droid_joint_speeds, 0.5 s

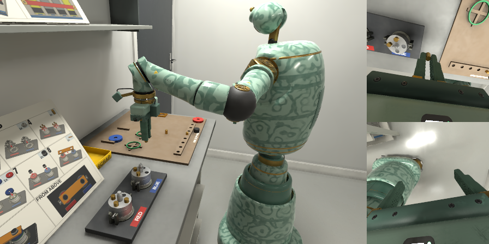R joints -7 13 6 135 122 163 96, 286 -295 767, 0 0 -100, 28 -96 0, 110. L joints 125 100 -106 101 132 -124 60, 345 570 988, 0 -1 -100, 24 -97 1, 11. Torso joints 287. Base. Camera -87 1119 1331, 43 -81 -39, -88 -48 3

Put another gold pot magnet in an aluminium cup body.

[0.00, 0.00, 0.00, 0.00, 0.00, -0.01, 0.00, 0.00, 0.07, 0.24, 0.03, -0.25, -0.10, -0.12, -0.42, 1.00, 0.001, 0.000, 0.000, 0.000]
